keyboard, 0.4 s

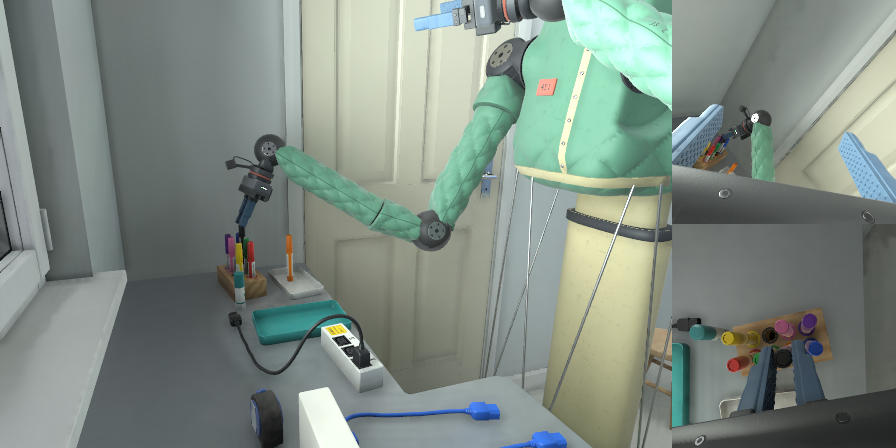R -257 313 1177, -38 90 -22, -50 0 87, 16. L 182 -156 893, -80 7 59, 53 -36 77, 110. Camera 503, 0 26 96, 100 0 0

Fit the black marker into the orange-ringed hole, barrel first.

R> f6 x7
